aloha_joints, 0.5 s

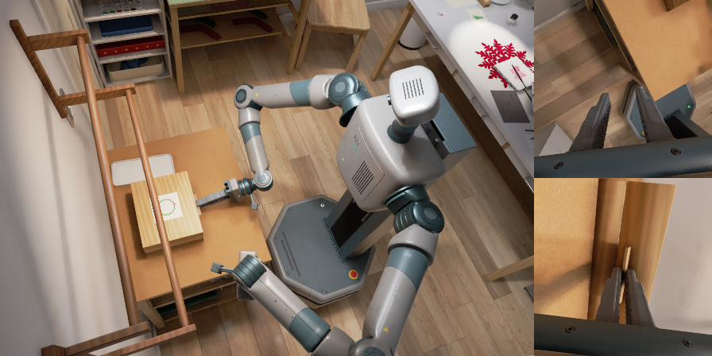R joints 43 39 -93 120 -33 -85 7, 610 -162 59, 96 -2 -27, 27 -1 96, 8. L joints 99 44 -100 109 -78 78 42, 563 190 221, -6 -16 -98, -35 -92 17, 39. Torso joints 707. Base. Camera 739 435 1448, -26 -40 -88, -93 34 13
[1.728, 0.775, -1.746, 1.897, -1.357, 1.357, 0.728, 0.31, 0.758, 0.681, -1.624, 2.093, -0.576, -1.480, 0.128, 0.06, 0.707, 0.000, 0.000, 0.000]

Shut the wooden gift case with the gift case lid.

[1.728, 0.775, -1.745, 1.897, -1.357, 1.358, 0.728, 0.31, 0.758, 0.683, -1.622, 2.100, -0.568, -1.481, 0.125, 0.24, 0.707, 0.000, 0.000, 0.000]
